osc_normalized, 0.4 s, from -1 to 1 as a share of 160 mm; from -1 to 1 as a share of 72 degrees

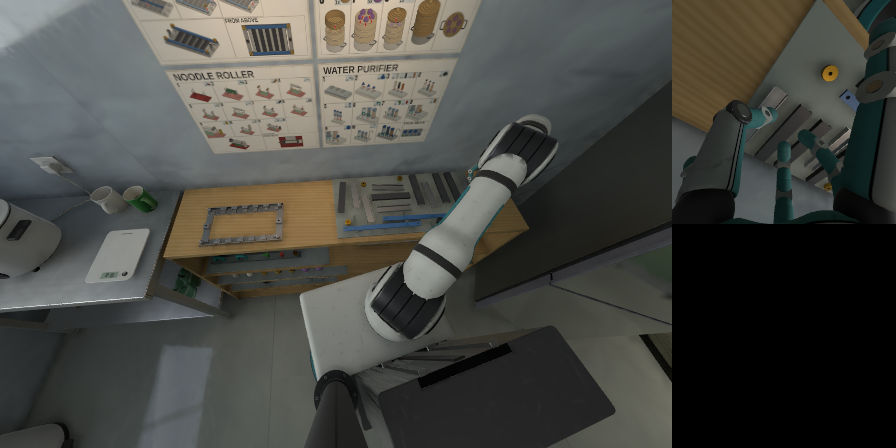R 424 -591 906, 0 1 -100, 49 87 1, 37, tips 0 -27 147, 113 -37 129, 15 22 147, -16 22 146, -112 -37 129. Base. Camera 6 163 1631, 49 -15 -86, -30 -96 0

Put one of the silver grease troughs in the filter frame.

[0.065, -0.116, -0.109, 0.002, 0.000, 0.189, 0.52, 0.000, 0.000, 0.000, 0.000, 0.000, 0.000, 0.000, 0.000, 0.000, 0.000, 0.000, 0.000, 0.000, 0.000, 0.000, 0.000, 0.000, 0.000]
